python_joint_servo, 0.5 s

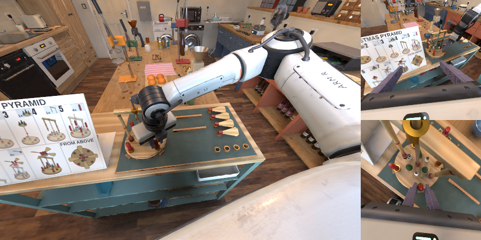R joints 101 22 -106 112 -100 71 76, 434 -31 73, 25 7 -97, 28 -96 0, 28. L joints -21 44 75 138 -70 97 -8, 306 345 261, 65 -51 -56, -54 -83 12, 128. Torso joints 387. Base. Head -21 47. Camera 145 -28 496, 64 -24 -73, -35 -94 0
right.servo_j([1.755, 0.380, -1.856, 1.952, -1.748, 1.239, 1.324])
right.gripper.move(0.028)
left.servo_j([-0.365, 0.760, 1.305, 2.407, -1.218, 1.697, -0.142])
left.gripper.move(0.128)
torso.move(0.387)
base.move(0.000, 0.000, 0.000)
head.move(-0.360, 0.813)

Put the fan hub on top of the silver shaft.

right.servo_j([1.815, 0.420, -1.815, 1.998, -1.681, 1.276, 1.312])
left.servo_j([-0.365, 0.759, 1.304, 2.408, -1.219, 1.697, -0.142])
